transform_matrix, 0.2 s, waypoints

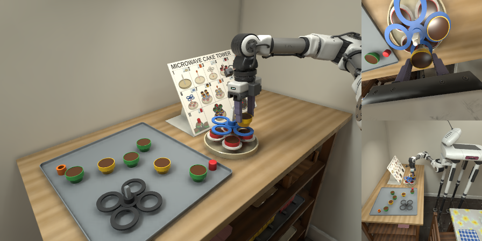R 584 13 135, -10 1 -99, -2 -100 0, 51. Base. Camera 179 615 482, 69 -56 -46, -65 -76 -4
matrix: 0.995 -0.020 -0.102 0.584 -0.020 -1.000 0.005 0.013 -0.102 -0.003 -0.995 0.135; gripper: 0.051
base: 0.000 0.000 0.000

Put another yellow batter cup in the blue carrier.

matrix: 0.995 -0.014 -0.103 0.584 -0.014 -1.000 0.002 0.013 -0.103 -0.001 -0.995 0.120; gripper: 0.047
